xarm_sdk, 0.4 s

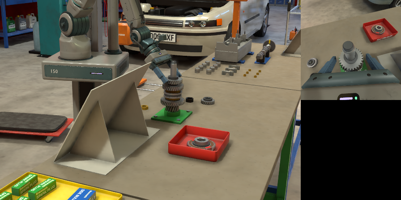R 294 483 968, 30 64 -70, 90 -44 -1, 94. Base. Camera 2010 658 1420, -94 -14 -30, -15 99 1
arm.set_servo_cartesian([293.7, 483.4, 968.1, -179.3, -45.2, 63.7])
arm.set_gripper_position(729)
base.move(0.0, 0.0, 0.0)

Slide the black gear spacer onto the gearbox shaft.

arm.set_servo_cartesian([247.1, 429.1, 969.2, -179.6, -44.8, 65.9])
arm.set_gripper_position(698)
base.move(0.1, 0.0, 0.0)
